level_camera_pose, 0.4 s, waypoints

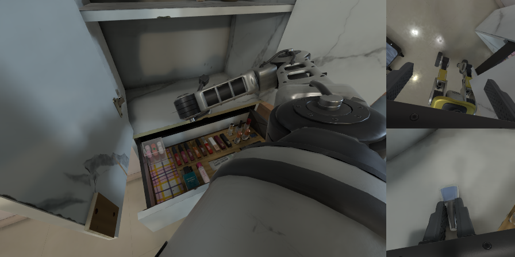R 38 326 479, 26 50 83, 95 0 -30, 15. L -371 44 13, 1 100 1, 57 -2 82, 110. Base. Head -50 45. Camera 1314, 0 71 71, 100 0 0
R509581370526550583595500470015 L407511253501600501557498582110 B500500500 E500500

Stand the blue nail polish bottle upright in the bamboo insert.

R512575370525553581593509465010 E501500
